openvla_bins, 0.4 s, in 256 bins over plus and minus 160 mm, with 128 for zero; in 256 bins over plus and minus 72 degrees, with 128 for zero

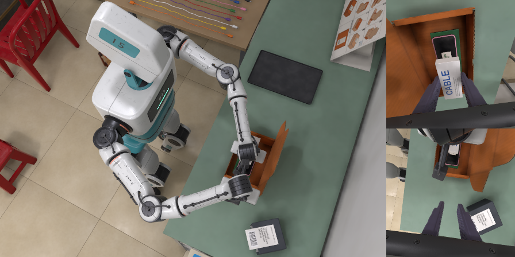R 163 247 1335, 8 28 96, 92 35 -18, 32. L 238 93 1528, 19 3 98, -92 -34 19, 48. Base. Camera 2422, -4 -38 -93

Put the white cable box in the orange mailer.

128 128 128 128 128 128 65 131 137 146 128 128 128 75 128 128 128
